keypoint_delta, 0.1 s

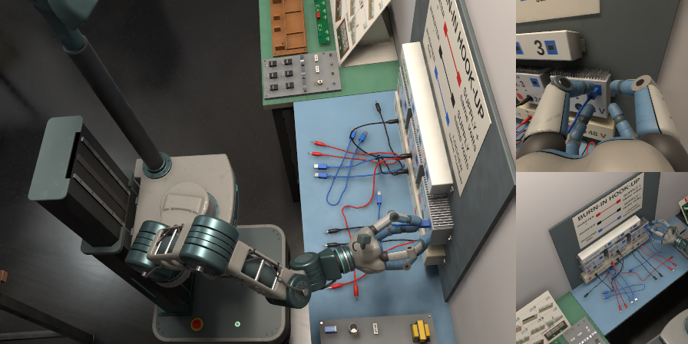R 181 1140 439, 95 3 30, 18 73 -66, 41, tips 0 -30 158, 32 0 158, 0 30 157, -34 0 158. Base. Camera 1377, -14 87 48, 99 16 0

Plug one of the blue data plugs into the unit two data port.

R483489499500515499498500501t500505498i493500498m500494499r507500498 B500500500
